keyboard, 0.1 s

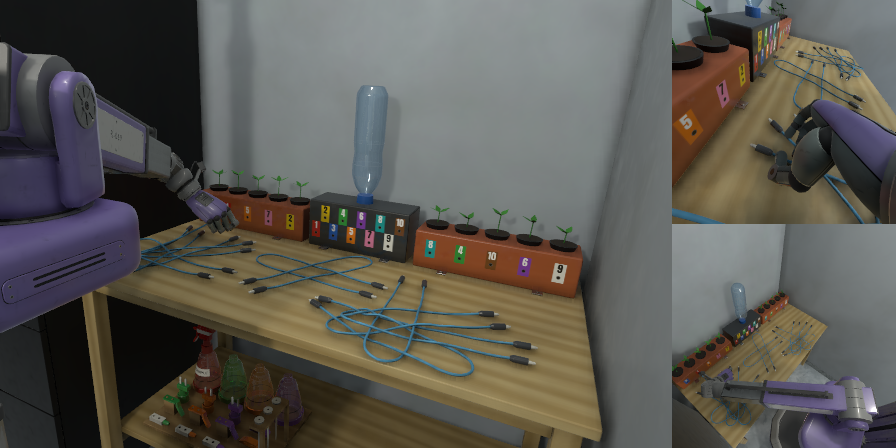R -288 404 1198, 22 90 38, 84 3 -54, 8, tips 17 28 104, 18 67 105, 6 36 86, -9 31 79, -18 33 70. Base. Camera 444, 1 30 96, 100 -5 0

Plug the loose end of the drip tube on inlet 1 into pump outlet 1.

> d2 f4 w4 x1
